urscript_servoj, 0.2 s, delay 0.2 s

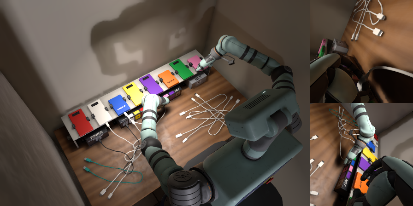R joints 46 64 -31 93 123 -86 -23, 497 -268 1043, 9 -2 -100, 26 97 1, 11, tips 14 22 90, 14 56 91, 5 37 63. L joints 54 4 -40 44 85 -60 -61, 546 -57 829, 27 -6 -96, 8 100 -4, 5, tips 17 -27 91, 15 -51 91, 6 -38 53. Torso joints 317. Base. Camera -61 446 2074, 44 -32 -84, -56 -83 2
servoj([0.8114, 1.1151, -0.5481, 1.6236, 2.1545, -1.4954, -0.4063]) # right
rq_move(219) # right
set_thumb([0.014, 0.022, 0.090]) # right
set_index([0.014, 0.056, 0.091]) # right
set_middle([0.005, 0.037, 0.063]) # right
servoj([0.9481, 0.0768, -0.6916, 0.7618, 1.4892, -1.0497, -1.0612]) # left
rq_move(240) # left
set_thumb([0.017, -0.027, 0.091]) # left
set_index([0.015, -0.051, 0.091]) # left
set_middle([0.006, -0.038, 0.053]) # left
set_torso([0.317])
set_base([0.000, 0.000, 0.0000])

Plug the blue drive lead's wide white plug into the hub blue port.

servoj([0.8163, 1.1094, -0.5515, 1.6144, 2.1540, -1.4984, -0.4077]) # right
servoj([0.9813, 0.0519, -0.6677, 0.6669, 1.5176, -1.0401, -1.1298]) # left
rq_move(255) # left
set_thumb([0.018, -0.053, 0.073]) # left
set_index([0.021, -0.028, 0.073]) # left
